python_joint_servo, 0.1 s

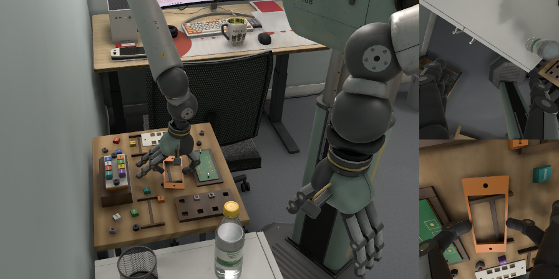R joints 83 31 -132 106 -52 -24 -165, 419 -224 831, 9 -12 -99, 83 -54 14, 50, tips 0 -35 133, 23 96 135, 0 33 134, -23 96 135. L joints -51 133 38 114 -61 15 -120, 484 309 1095, 0 0 -100, 0 -100 0, 126, tips 0 76 145, 23 -74 147, 0 -74 147, -23 -74 147. Torso joints 872. Camera 935 525 1629, -53 -60 -60, -76 65 1
right.servo_j([1.456, 0.547, -2.312, 1.852, -0.901, -0.426, -2.877])
right.gripper.move(0.050)
right.move_thumb(0.000, -0.035, 0.133)
right.move_index(0.023, 0.096, 0.135)
right.move_middle(0.000, 0.033, 0.134)
right.move_ring(-0.023, 0.096, 0.135)
left.servo_j([-0.882, 2.326, 0.669, 1.994, -1.061, 0.268, -2.103])
left.gripper.move(0.126)
left.move_thumb(0.000, 0.076, 0.145)
left.move_index(0.023, -0.074, 0.147)
left.move_middle(0.000, -0.074, 0.147)
left.move_ring(-0.023, -0.074, 0.147)
torso.move(0.872)

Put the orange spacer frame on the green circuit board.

right.servo_j([1.454, 0.546, -2.313, 1.850, -0.899, -0.428, -2.878])
right.gripper.move(0.035)
right.move_thumb(0.000, -0.032, 0.132)
right.move_index(0.023, 0.089, 0.140)
right.move_middle(0.000, 0.027, 0.132)
right.move_ring(-0.023, 0.089, 0.140)
